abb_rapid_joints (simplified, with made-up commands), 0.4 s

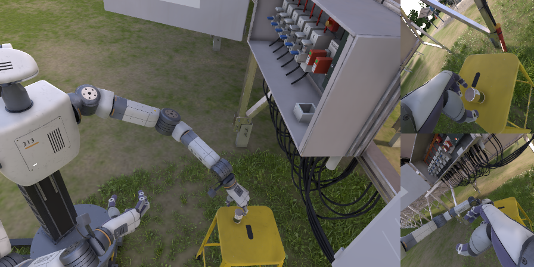R joints 47 16 -26 93 102 -78 34, 489 34 1062, -68 68 -25, 71 71 0, 63, tips 15 8 125, 24 86 126, 6 85 125, -10 40 66, -21 39 60. L joints 59 43 -65 56 55 -45 17, 715 422 740, 0 9 -100, -100 -4 0, 42, tips 15 -8 125, 15 -86 125, 6 -44 74, -10 -41 65, -22 -40 58. Torso joints 623. Base. Camera 914 -274 1796, -39 63 -67, 81 58 8
T_ROB_R: MoveAbsJ [47.3,15.7,-25.7,92.9,102.1,-77.6,34.5], v10, fine, tool0;
T_ROB_R: g_MoveTo 62.6;
T_ROB_R: Set_thumb [14.7,7.8,124.5];
T_ROB_R: Set_index [23.9,85.7,125.7];
T_ROB_R: Set_middle [6.2,85.2,125.0];
T_ROB_R: Set_ring [-9.9,40.1,66.0];
T_ROB_R: Set_little [-21.2,39.5,59.6];
T_ROB_L: MoveAbsJ [59.1,43.4,-64.6,55.6,54.6,-45.4,16.7], v10, fine, tool0;
T_ROB_L: g_MoveTo 41.5;
T_ROB_L: Set_thumb [15.1,-8.0,124.5];
T_ROB_L: Set_index [14.9,-85.5,125.1];
T_ROB_L: Set_middle [6.2,-43.6,74.3];
T_ROB_L: Set_ring [-10.1,-40.6,64.7];
T_ROB_L: Set_little [-22.0,-39.7,58.5];
Set_torso [623.1];
Set_base [0.0,0.0,0.0];

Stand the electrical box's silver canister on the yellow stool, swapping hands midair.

T_ROB_R: MoveAbsJ [47.3,15.7,-25.7,92.8,102.1,-77.7,34.4], v10, fine, tool0;
T_ROB_R: g_MoveTo 62.9;
T_ROB_R: Set_thumb [14.6,8.0,124.5];
T_ROB_R: Set_index [23.8,86.2,125.5];
T_ROB_R: Set_middle [6.1,86.0,124.9];
T_ROB_R: Set_ring [-9.9,40.0,65.9];
T_ROB_R: Set_little [-20.9,39.5,59.3];
T_ROB_L: MoveAbsJ [53.2,57.3,-63.4,84.2,47.5,-53.0,33.3], v300, fine, tool0;
T_ROB_L: g_MoveTo 41.7;
T_ROB_L: Set_thumb [15.1,-8.1,124.5];
T_ROB_L: Set_index [15.0,-85.9,125.0];
T_ROB_L: Set_middle [6.2,-44.0,74.2];
T_ROB_L: Set_ring [-10.1,-40.7,64.9];
T_ROB_L: Set_little [-21.4,-38.7,59.9];
Set_base [0.0,-0.1,0.0];
